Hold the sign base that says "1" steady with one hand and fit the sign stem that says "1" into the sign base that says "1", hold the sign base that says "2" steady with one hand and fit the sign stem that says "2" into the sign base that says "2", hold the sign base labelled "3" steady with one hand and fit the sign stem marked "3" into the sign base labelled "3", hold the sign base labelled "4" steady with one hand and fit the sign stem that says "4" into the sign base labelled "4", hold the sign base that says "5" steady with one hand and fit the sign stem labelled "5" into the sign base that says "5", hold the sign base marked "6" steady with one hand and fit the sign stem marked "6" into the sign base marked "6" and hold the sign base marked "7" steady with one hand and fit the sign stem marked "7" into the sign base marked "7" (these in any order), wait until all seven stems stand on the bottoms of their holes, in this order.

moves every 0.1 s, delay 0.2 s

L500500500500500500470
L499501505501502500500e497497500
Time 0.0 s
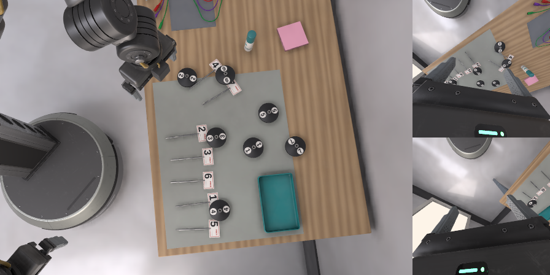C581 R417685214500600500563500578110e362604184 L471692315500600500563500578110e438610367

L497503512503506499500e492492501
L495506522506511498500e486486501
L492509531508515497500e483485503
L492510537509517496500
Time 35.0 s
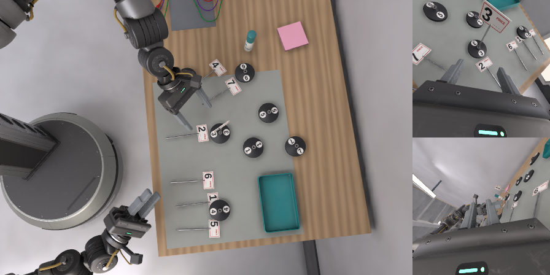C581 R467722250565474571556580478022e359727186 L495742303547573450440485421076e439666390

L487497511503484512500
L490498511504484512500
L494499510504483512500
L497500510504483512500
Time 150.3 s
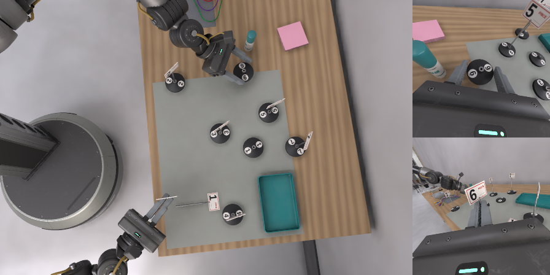C581 R477722248563500578578500437003e373701177 L529745336577557471464500407060e438669391

L473459466500513500500
L472460466499513500500
L470463465499513500500
L467467463500514500500
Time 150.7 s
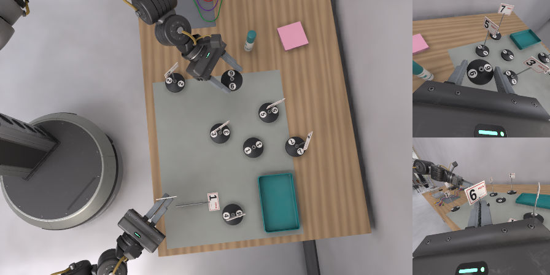C581 R477722248563500578578500437003e373701177 L520731326572558461452501412060e430668397

L465474459500515500500
L463484457500516500500
L462498455500517500500
L461509456500516500500
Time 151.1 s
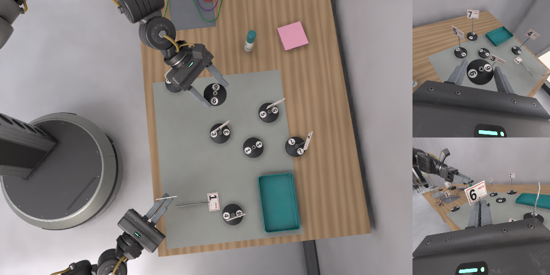C581 R477722248563500578578500437003e373701177 L508718312564557449437500422060e428667398

L463522459500515500500
L466529463499514500500
L469535466499513500500
R500500502 L470538468500513500500
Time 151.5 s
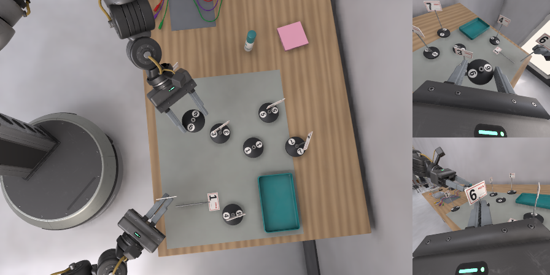C581 R477722248563500578578500437003e373701177 L491722293550558435421501439060e432666395

R498501510 L471539469500512500500
R495503521 L472539470500512500500
R492505535 L473539472500511500500
R490506545 L477536477500510500500e524512472
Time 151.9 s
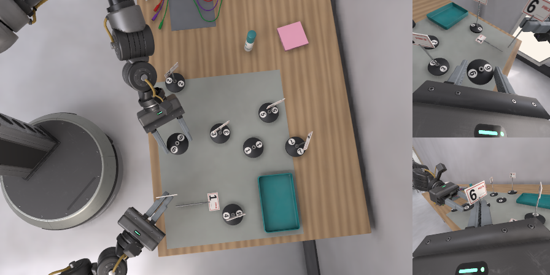C581 R477723250563500578578500437003e373701178 L480737280538557428411500453060e441668387

R490506547 L484531485e518513476
R491506542 L493524493500503500500e510512485
R494508530 L496516498
R497510520 L499508499
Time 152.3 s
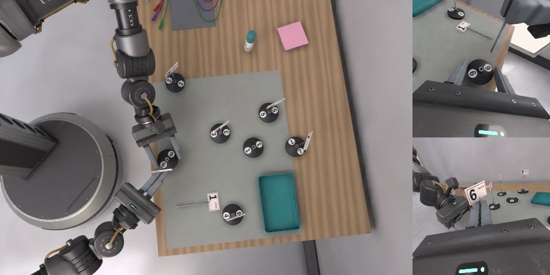C581 R473725267563500578578500437003e375704184 L473751272530557424407500463060e451673377

R500513510
R501513506
hold
R500503500
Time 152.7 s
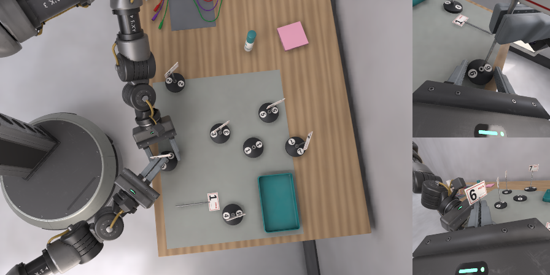C581 R472729274563500578578500437003e375707190 L472754271529557424407500464060e452675375

hold
hold
hold
hold
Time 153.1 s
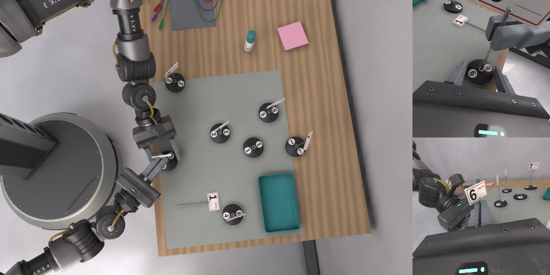C581 R472731274563500578578500437003e375709192 L472754271529558424407500464060e452675375

L500500500
hold
hold
hold
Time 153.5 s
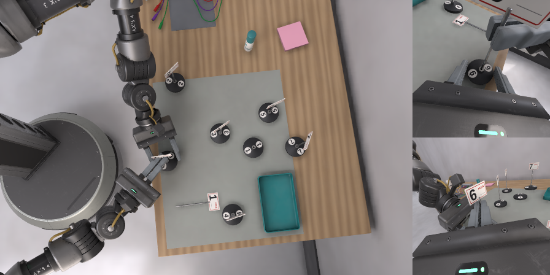C581 R472731274563500578578500437003e375709192 L472754271529557424407500464060e452675375

hold
hold
hold
hold
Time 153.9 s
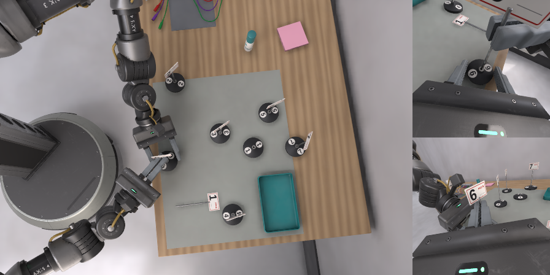C581 R472731274563500578578500437003e375709192 L472754271529557424407500464060e452675375

hold
hold
R500500500
R500501500
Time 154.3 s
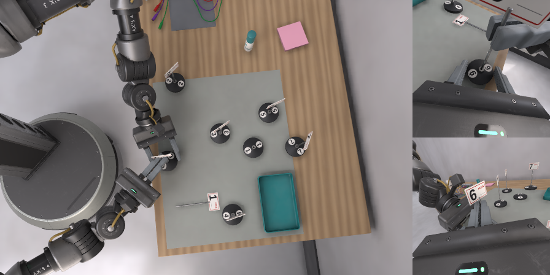C581 R472731274563500578578500437003e375709192 L472754271529557424407500464060e452675375

R500502500
R500503500
R500504500
R500505500
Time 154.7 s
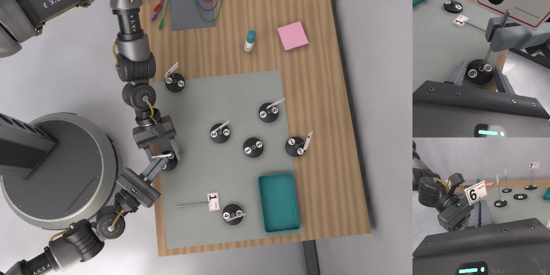C581 R473731274563500578578500437003e375709192 L472754271529557424407500464060e452675375

R500505500
R500506500
R500507500
R500506500
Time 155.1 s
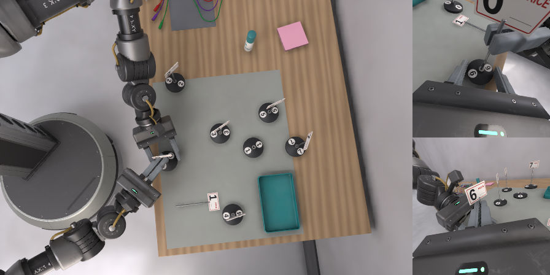C581 R473733274563500578578500437003e375710193 L472754271529557424407500464060e452675375

R500506499
R499506500
R500505500
hold
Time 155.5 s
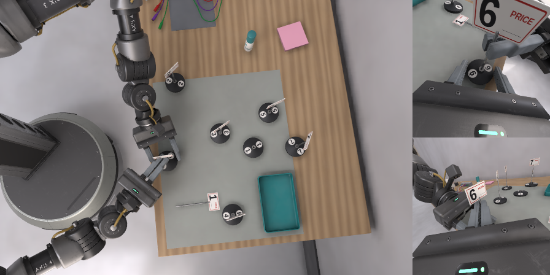C581 R473735275563500578578500437003e375711194 L472754271529557424407500464060e452675375

hold
R500500500
hold
hold
hold
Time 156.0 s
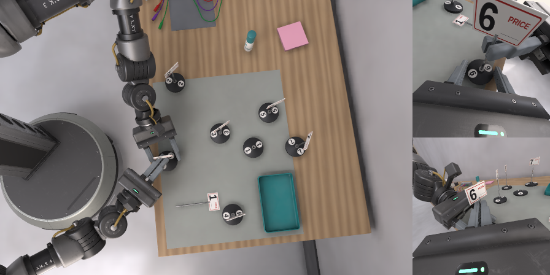C581 R473736275563500578578500437003e374711195 L472754271529557424407500464060e452675375

R500500500500500500519
hold
hold
hold
R499500499
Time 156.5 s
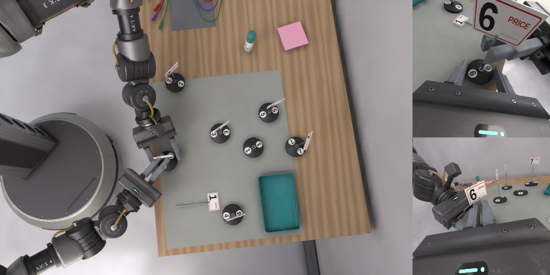C581 R473736275563500578578500437015e374711195 L472754271529557424407500464060e452675375

R493500492
R486501483
R482498474502501502500
R482494471506501505500 L500500500
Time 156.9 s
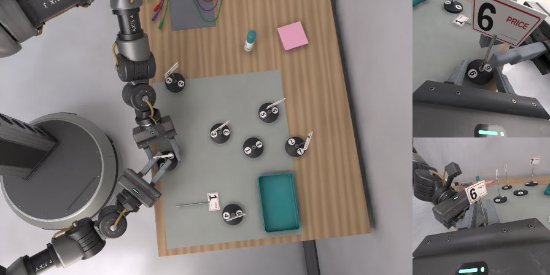C581 R472736274563500578578500437022e374712194 L472754271529557424407500464060e452675375

R488490475511501508500 L499491502
R494490481514502511500 L499478506500499500500
R499488486515502512500 L502461509499497500500
R500487486516503512500 L506450512499495500500
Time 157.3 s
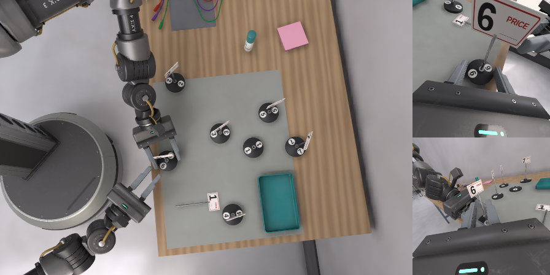C581 R466735263564499577576509436022e368713181 L472754272529558424407500464060e452675375

R500486486516503512500 L509444514500494500500
R500487485516503513500 L511443515500493500500
R501486485516502513500 L516447522500492500500
R502487485516502513500 L522454529500492500500
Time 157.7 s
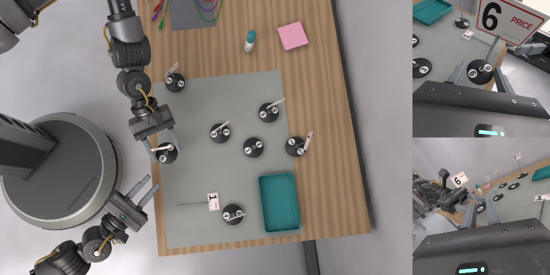C581 R466730258568494573570535438022e364715177 L474736276534557425409500459060e444669385

R502487486516503513500 L529466539500491500500
R501487486516503513500 L533478545500491500500e470500522
R501487486515503513500 L535490549500492500500e472503519
R501487486516502512500 L536496550500493499500e475503516
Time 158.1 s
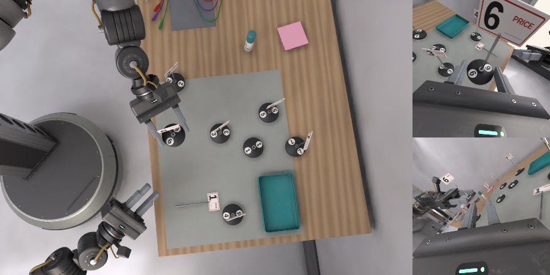C581 R466725252571491570560560446022e361717175 L482718287541558430414500449060e433665394

R501487486516503512500 L536499550500493499500e480500512
R501488485516503513500 L535500550500492500500e484500509
R501487485516503513500 L535504550500492500500e487500507
R501488485516503513500 L534511548500491500500e492502504
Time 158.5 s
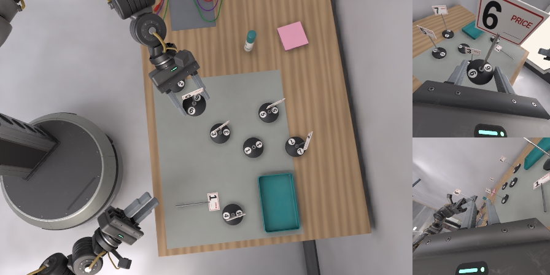C581 R467720247575490565546579459022e358720172 L495716307548557434419500441060e423666401

R501488485516502513500 L531524543500491499500e498503501
R502487485516502513500 L527536537500491499500e501503499
R501488485515503512500 L519548528500492500500e508505495
R501488486515503513500 L514554521500492500500
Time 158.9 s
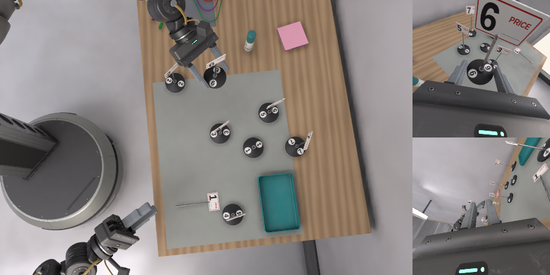C581 R468715241580490560529593477022e356721170 L509720325555557440427500432060e420667403

R501487485516503512500 L510553514500492500500
R501489486515502512500 L507550512501493500500
R500491488513502510500 L504540507
R500493491509502508500 L501531503500498499500
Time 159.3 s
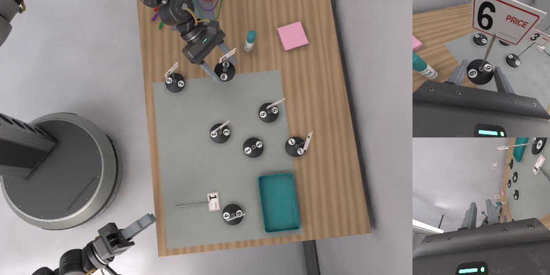C581 R468711236583493556513599494022e354721169 L515737334561557445433500426060e425668400

R499495495505501504500 L499520500e518499489
L499511500
R500499499501500500500
hold
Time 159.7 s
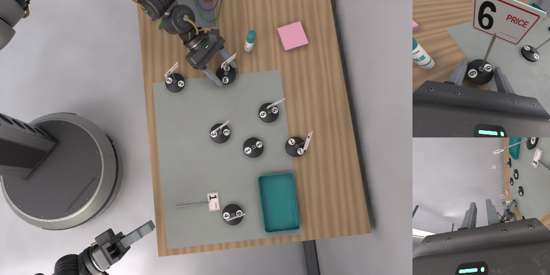C581 R469708232585495552500600510022e353721168 L517753337564557448437500422060e433669394

hold
L499501499500500501516
hold
hold
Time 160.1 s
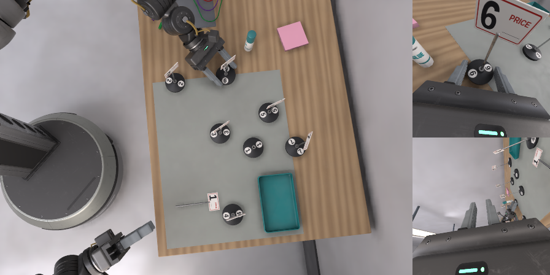C581 R469707231585495552500599511022e353721168 L517754337564557448437500422060e434668394

hold
L500499500
L497491503
L492480506
